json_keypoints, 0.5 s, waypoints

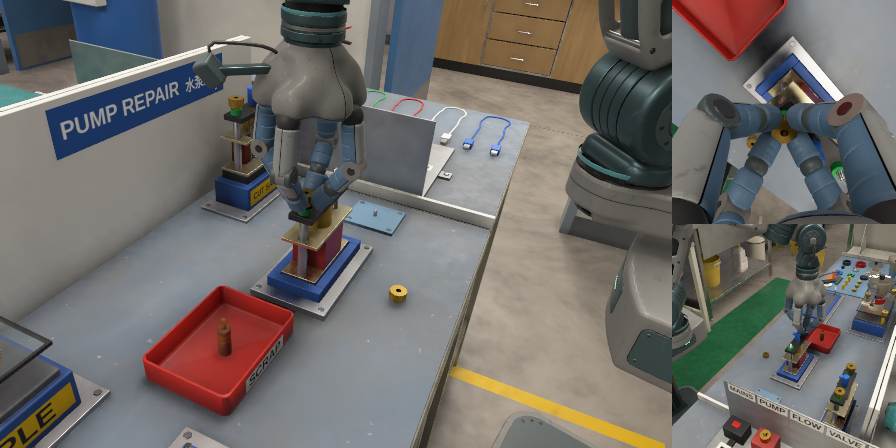R 487 318 141, 0 0 -100, 24 -97 0, 14, tips 0 -16 157, 16 0 157, 0 17 157, -17 0 157. Camera 187 699 408, 47 -70 -54, -80 -60 7
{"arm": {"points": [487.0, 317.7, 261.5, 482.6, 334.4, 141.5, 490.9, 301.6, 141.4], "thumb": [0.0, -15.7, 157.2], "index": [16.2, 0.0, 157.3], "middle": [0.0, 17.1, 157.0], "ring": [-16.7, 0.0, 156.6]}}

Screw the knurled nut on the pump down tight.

{"arm": {"points": [486.8, 317.9, 262.2, 488.6, 328.3, 142.2, 484.8, 308.2, 142.2], "thumb": [0.0, 1.0, 148.8], "index": [-7.5, 0.0, 143.3], "middle": [0.0, -6.4, 143.4], "ring": [5.0, 0.0, 143.5]}}
